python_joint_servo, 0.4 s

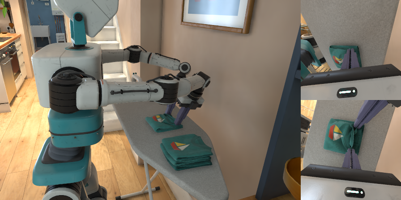R joints 84 -9 -94 36 -68 85 -61, 501 93 911, -28 25 -92, 94 27 -22, 4. L joints 88 34 -100 64 116 -92 -52, 482 206 912, -39 -23 -89, 90 12 -42, 3. Torso joints 389. Base. Camera 156 -852 1434, 19 91 -38, 98 -20 2
right.servo_j([1.474, -0.163, -1.643, 0.627, -1.190, 1.487, -1.057])
right.gripper.move(0.004)
left.servo_j([1.531, 0.587, -1.749, 1.122, 2.033, -1.614, -0.902])
left.gripper.move(0.003)
torso.move(0.389)
base.move(0.000, 0.000, 0.000)

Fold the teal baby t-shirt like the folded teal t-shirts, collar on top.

right.servo_j([1.474, -0.159, -1.645, 0.635, -1.193, 1.479, -1.047])
right.gripper.move(0.002)
left.servo_j([1.530, 0.582, -1.748, 1.110, 2.031, -1.616, -0.907])
left.gripper.move(0.006)
